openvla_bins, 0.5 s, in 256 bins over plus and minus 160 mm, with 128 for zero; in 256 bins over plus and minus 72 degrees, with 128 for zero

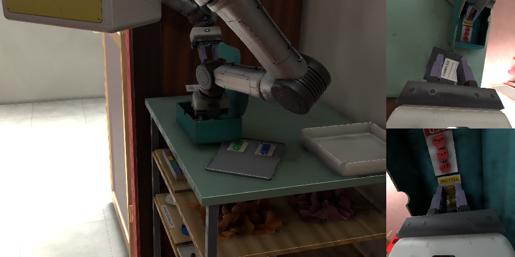R 43 -14 1448, -7 78 62, 97 -8 21, 22. L 56 -228 1607, 17 94 -30, -97 10 -24, 31. Base. Camera 563, 1 -93 -37

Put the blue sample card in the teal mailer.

128 120 125 128 128 128 99 128 128 128 128 128 128 85 128 128 128
